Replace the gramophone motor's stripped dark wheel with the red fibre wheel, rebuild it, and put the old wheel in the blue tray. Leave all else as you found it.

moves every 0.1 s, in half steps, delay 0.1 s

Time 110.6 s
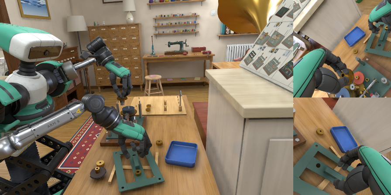C519 R486595379498600498597502524029t515525625i523569625m506569626r490540566l479539560e392563331 L473563434500600500408500539004t515463624i524445625m505443625r490457556l478458550e439533527

L497568490
L499574498
L500568500
L498552501500500500500
L498534501
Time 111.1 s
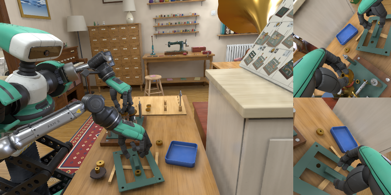C519 R486595379498600498597502524029t515525625i523569625m506569626r490540566l479539560e392563331 L473579432500600499409500541004t515464624i524446625m506443625r490457556l478458550e440540528

L499520503
hold
hold
hold
hold
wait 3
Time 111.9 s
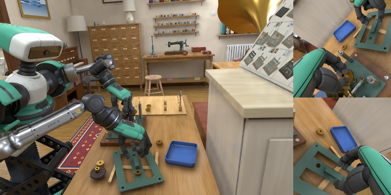C519 R486595379498600498597502524029t515525625i523569625m506569626r490540566l479539560e392563331 L473582433500600499409500541004t515464624i524446625m506443625r490457556l478458550e440541528

hold
R500500500
R500504500
R500508500 Le498492501
R500510500500498500500 L497502499501500496500
R500508500 L496506499500500494500
R500508500 L496510499500500494500
R500510500 L498510501498500494500
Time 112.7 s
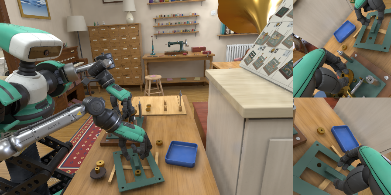C519 R486597379498600498597502525029t515525625i523569625m506569626r490540566l479539560e392564331 L472584433503600500409503541004t515464624i524446625m506443625r490457556l478458550e440541528

R500510500 L498508501498500492500t500486495m500511494
R500510500 L498508501499500492500
R500508500 L498508501500500494500
R500508500 L498510501501500496500
R500508500 L500510500
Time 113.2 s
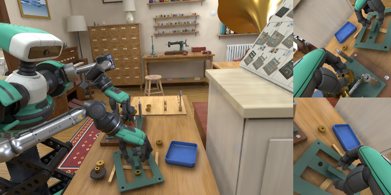C519 R486600379498600498597502525029t515525625i523569625m506569626r490540566l479539560e392564331 L472586433509600499409508541005t515464624i524446625m507443625r490457556l478458550e440542529

R498510501 L498510501
R498508501 L498510501
R500496500 L500498500
hold
hold
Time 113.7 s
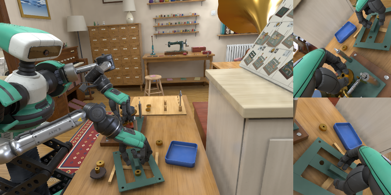C519 R486601379498600498597502525029t515525625i523569625m506569626r490540566l479539560e392564331 L472587432509600499409509541005t514465624i524446625m507443625r490457556l478458550e440542529

hold
hold
hold
Lt502485495
L501500502
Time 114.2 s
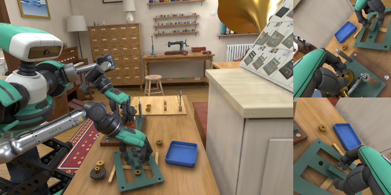C519 R486601379498600498597502525029t515525625i523569625m506569626r490540566l479539560e392564331 L473587432509600499409509541005t514465624i524446625m507443625r490457556l478458550e440542529

hold
L501502502
L502502499
L501502497
L499500498
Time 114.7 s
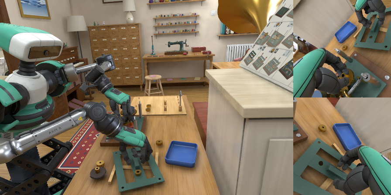C519 R486601379498600498597502525029t515525625i523569625m506569626r490540566l479539560e392564331 L473587432509600499409509541005t515465624i524446625m507443625r490457556l478458550e440542529

L497502499
L496500499
hold
L497502503
hold
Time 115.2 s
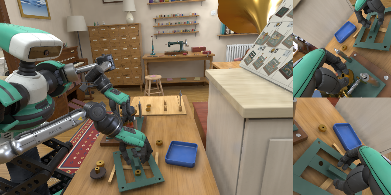C519 R486601379498600498597502525029t515525625i523569625m506569626r490540566l479539560e392564331 L472587432509600499409509541005t515465624i524446625m507443625r490457556l478458550e440542529

L499500504
L503500503
hold
L502502499
L499502498
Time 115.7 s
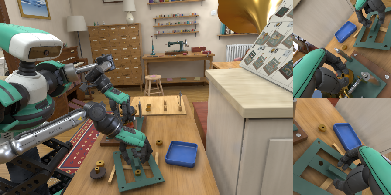C519 R486601379498600498597502525029t515525625i523569625m506569626r490540566l479539560e392564331 L473587433509600499409509541005t515465624i524446625m507443625r490457556l478458550e440542529

hold
hold
hold
L499500498
L501500497
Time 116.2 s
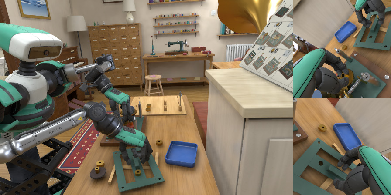C519 R486601379498600498597502525029t515525625i523569625m506569626r490540566l479539560e392564331 L472587432509600499409509541005t515465624i524446625m507443625r490457556l478458550e440542529

L501500497
L497500499
hold
L496502501
L497502503
